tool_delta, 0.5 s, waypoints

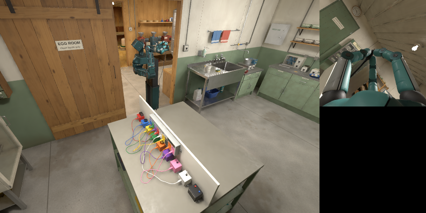R 67 277 1376, 44 -42 -79, -86 -45 -24, 10, tips 0 -14 152, 9 5 151, -13 7 152. Base. Camera 1943, 2 56 83, 100 -3 0

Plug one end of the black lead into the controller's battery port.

R500500500500500500490t500504498i500500500m504498498 B500500500
